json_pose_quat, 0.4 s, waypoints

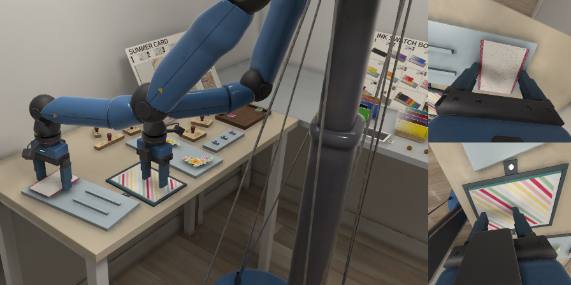R 349 111 34, 0 0 -100, 97 -24 0, 56. L 599 247 31, -1 -1 -100, 100 -10 0, 87. Base. Camera -244 1160 810, 32 -82 -48, -92 -39 5
{"right": {"position": [0.349, 0.111, 0.034], "rotation": [0.001, -0.787, -0.617, 0.001], "gripper": 0.056}, "left": {"position": [0.599, 0.247, 0.031], "rotation": [0.000, 0.741, 0.671, -0.004], "gripper": 0.087}, "base": [0.000, 0.000, 0.000]}

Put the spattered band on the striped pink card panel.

{"right": {"position": [0.336, 0.078, 0.058], "rotation": [0.001, -0.813, -0.582, 0.001]}, "left": {"position": [0.578, 0.233, 0.056], "rotation": [0.001, 0.745, 0.667, -0.003], "gripper": 0.085}}
